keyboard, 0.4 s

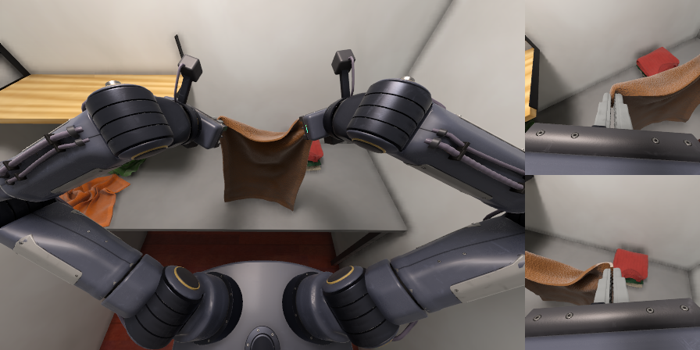R 122 256 370, -13 57 81, 94 -17 28, 3. L -113 256 358, 19 57 80, 86 30 -41, 5. Base. Head 0 52. Camera 1468, 0 79 61, 100 0 0

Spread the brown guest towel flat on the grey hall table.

R> a1 r11 s6 i2 e1 j2 x1 L> a4 r11 w4 i2 j1 z2
